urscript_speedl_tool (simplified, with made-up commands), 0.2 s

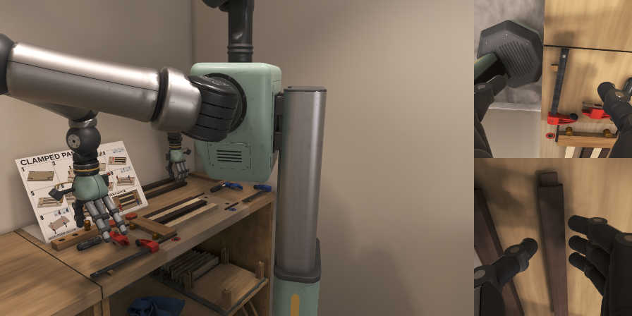R -293 501 1582, 0 100 0, 81 0 -58, 33, tips 0 -26 145, 23 24 147, 0 25 146, -23 25 146. L -369 390 797, 0 100 -1, -81 0 59, 99, tips 0 59 145, 23 -102 129, 0 -58 146, -23 -102 129. Base. Camera 1413, 0 24 97, 100 -1 0

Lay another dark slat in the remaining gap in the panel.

right: speedl(in_tool([-0.015, 0.003, 0.079, -0.04, 0.02, -0.04]), a=5)
right: rq_move(188)
right: set_thumb([0.000, 0.000, 0.000])
right: set_index([0.000, 0.000, 0.000])
right: set_middle([0.000, 0.000, 0.000])
right: set_ring([0.000, 0.000, 0.000])
left: speedl(in_tool([0.000, 0.000, 0.000, 0.00, 0.00, 0.00]), a=5)
left: rq_move(54)
left: set_thumb([0.000, 0.000, 0.000])
left: set_index([0.000, 0.000, 0.000])
left: set_middle([0.000, 0.000, 0.000])
left: set_ring([0.000, 0.000, 0.000])
set_base([0.000, 0.000, 0.00])
